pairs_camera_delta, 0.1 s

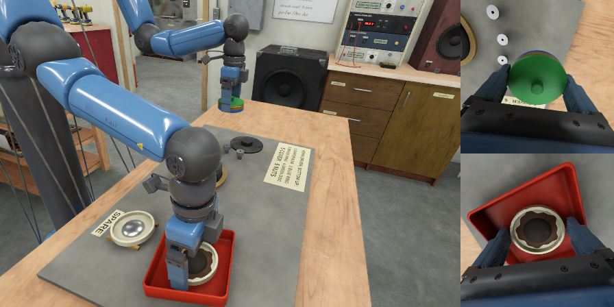R -66 191 455, -7 85 52, 34 -47 81, 94. L 2 -165 824, -7 85 52, 33 -47 82, 85. Base. Camera 1287, 7 -85 -52

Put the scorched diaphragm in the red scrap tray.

R: position x=+1 y=-5 z=-3 rotation rx=-0.1 ry=+0.1 rz=-0.1 | L: position x=+0 y=-1 z=-1 grip=-10 | base forward=+0 left=+0 turn_left=+0.0
